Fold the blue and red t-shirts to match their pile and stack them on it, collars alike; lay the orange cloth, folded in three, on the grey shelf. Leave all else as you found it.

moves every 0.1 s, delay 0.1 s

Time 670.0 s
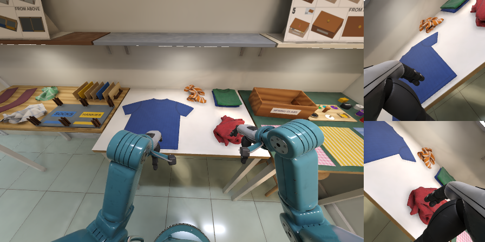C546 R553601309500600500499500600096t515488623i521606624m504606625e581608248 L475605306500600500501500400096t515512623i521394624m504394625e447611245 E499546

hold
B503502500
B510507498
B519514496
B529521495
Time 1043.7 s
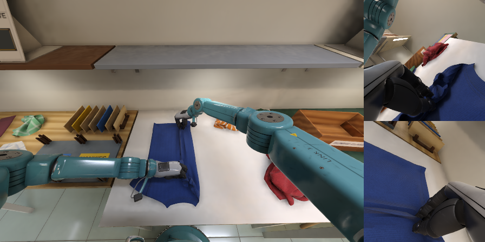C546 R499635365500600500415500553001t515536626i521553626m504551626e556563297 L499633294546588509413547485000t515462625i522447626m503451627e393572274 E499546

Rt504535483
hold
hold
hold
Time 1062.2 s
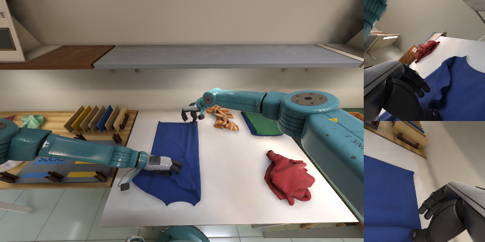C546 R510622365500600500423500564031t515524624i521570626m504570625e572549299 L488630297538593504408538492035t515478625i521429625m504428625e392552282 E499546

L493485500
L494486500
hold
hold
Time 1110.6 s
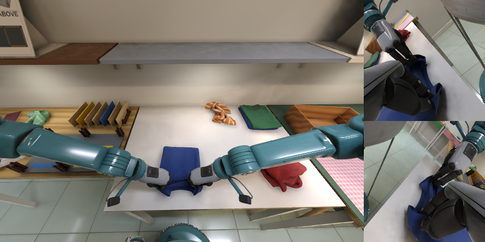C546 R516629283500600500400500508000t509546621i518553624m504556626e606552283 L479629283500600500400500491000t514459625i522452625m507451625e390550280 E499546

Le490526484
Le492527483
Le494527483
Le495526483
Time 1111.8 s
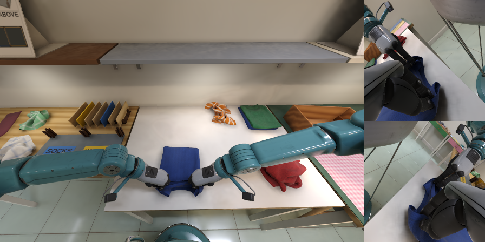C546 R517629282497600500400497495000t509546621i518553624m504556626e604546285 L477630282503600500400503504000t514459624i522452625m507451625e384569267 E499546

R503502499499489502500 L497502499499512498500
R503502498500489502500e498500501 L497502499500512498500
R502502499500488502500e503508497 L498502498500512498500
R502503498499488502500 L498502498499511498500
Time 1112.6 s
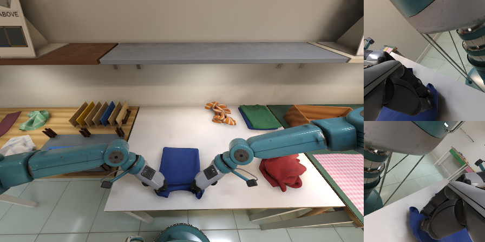C546 R518631281491600496408490462000t509546621i518553624m504557626e604551284 L476632281509600496408510537000t514459624i522453625m507451625e386569270 E499546

R500501499500496501500 L499501500500504499500
L500500500
hold
hold
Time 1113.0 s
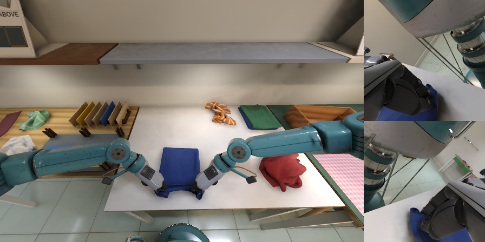C546 R518632280490599495410489457000t508546621i518553624m504557626e604552284 L476632281510599496410511542000t514459624i522453625m507451625e387570270 E499546

hold
Rt509518492i502485493m501489495 Lt505472487i497517491m498509495
Rt508505498i502495497m501496497 Lt503487494i499504497m498500498
Rt507488503i502508501m500505499 Lt502506499i500488501m498489500
Rt505483503i499513501m500508499 Lt502513500i500484501m498485501
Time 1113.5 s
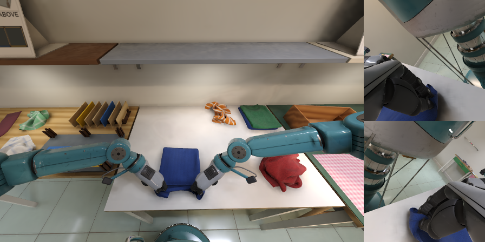C546 R518632280490599495410489457000t510545621i521553624m504558626e604552284 L476632281510599496410511542000t513458623i522450625m505448625e387570270 E499546

Rt506481503i499514501m500508499 Lt502515501i499483500m498485500
Rt503487502i500508501m500505500 Lt501511501i499489500m499491500
Rt501496501i500503500m500501500 Lt500504501i499497500m500497500
Ri500499500 Lt500500501m500501500
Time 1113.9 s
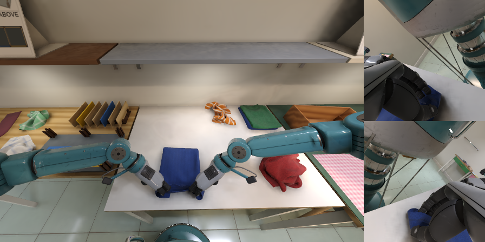C546 R518632280490599495410489457024t516527625i521566625m504565625e604552284 L476632281510599496410511542024t515473625i521434625m504434625e387570270 E499546

Rt499502500 Lt500499500i500502500
L500500499m500501500
R500500499
L500500499
R500499499 L500499499
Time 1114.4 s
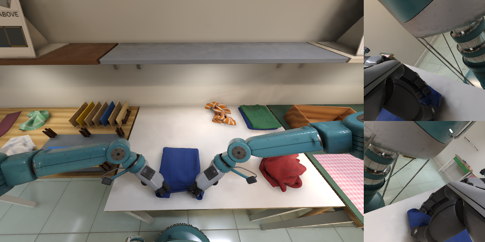C546 R518632280490599495410489457021t515529624i521565625m504565625e604552284 L476632281510599496410511542021t515471624i521435625m504435625e387570270 E499546

R500497499 L500497498
R500495499 L500495499
R500494499 L500493499
R500491499 L500491499
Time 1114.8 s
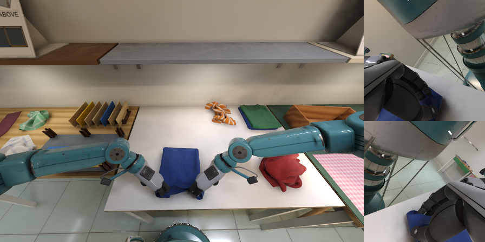C546 R518630280490599495410489457021t515529624i521565625m504565625e605550284 L476630280510599496410511542021t515471624i521435625m504435625e386569270 E499546

R500487499 L500488500
R500485500 L500485501
R500483502 L500483501
R500486502 L500486501e499491504
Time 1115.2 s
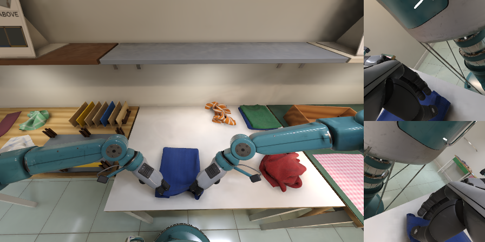C546 R518624280490599496410489457021t515529624i521565625m504565625e606547283 L476624280510599496410511542021t515471624i521435625m504435625e385566270 E499546

R500493501 L500493501
R500498500
hold
hold
R501498504500504500500t500496500i500504500m500504500 L499497503500496501500t500504500i500496500m500496500
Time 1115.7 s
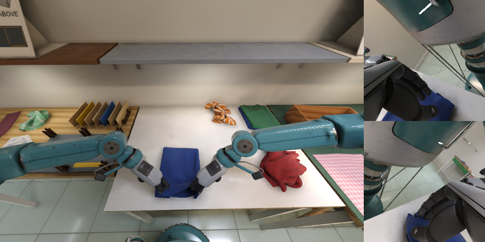C546 R519622280490599495410489457021t515529624i521565625m504565625e607546283 L476622280510599496410511542021t515471624i521435625m504435625e385565271 E499546

R503495508500509500500t500490500i500510500m500510500 L497495507500491501500t500510500i500490500m500490500
R505492511500513500500t500485500i500515500m500515500 L496492511500487500500t500515500i500485500m500485500
R506491514501516500500 L496491513500484500500
R505491515501517500500e507485494 L496490515500483500500
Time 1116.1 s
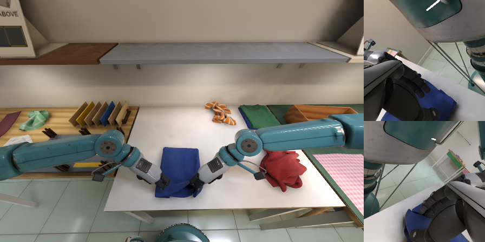C546 R520619284490599497405489471043t515518625i521576625m504576625e610543280 L474619284510600497404510528043t515482625i521424625m504424625e382562268 E499546

R505492515500517499500e506485495 L497491515501483500500
R504492515500518499500e508491493 L498492515501483500500
R503493515500518500500e508498492 L498493515500482500500
R503494515500517499500e506500494 L498494515500482500500
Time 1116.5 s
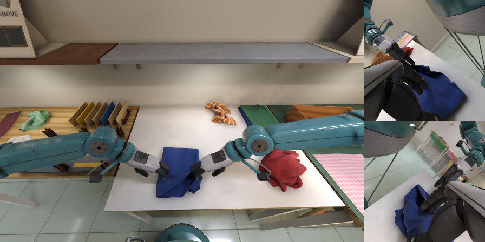C546 R522616290490600500401490497052t515513624i521580625m504580625e613539277 L473616290510600500401510503052t515487624i521420625m504420625e379560266 E499546

R502496515500517499500e504501496 L498495515500483500500
R500497516500518499500 L499497515500483501500
R499498516499518500500 L500498516499482501500
R499499516499518500500 L500500516499482501500
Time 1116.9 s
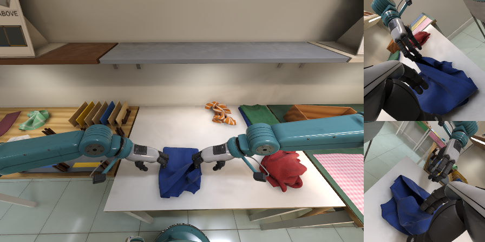C546 R522614297492600502403492522052t515513624i521580625m504580625e615541276 L473613297509600502403509477052t515487624i521420625m504420625e379560265 E499546

R499500516499517499500 L500500516500483501500
R498500516499517499500 L501500516500483500500
R497501515500518499500 L503501516499482501500
R497501515500518499500 L504501516499482501500
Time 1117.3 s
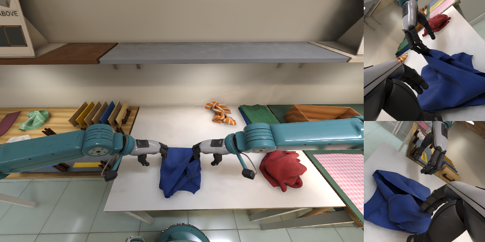C546 R522614304494600502412493547052t515513624i521580625m504580625e614546276 L473614304507600503413508452052t515487624i521420625m504420625e381563267 E499546

R496501515499517499500 L505501516499482501500
R495501515499517499500 L505502516499483501500e512507510
R495502515499518498500 L506503515499483502500
R495503514499518498500 L506503515499483502500
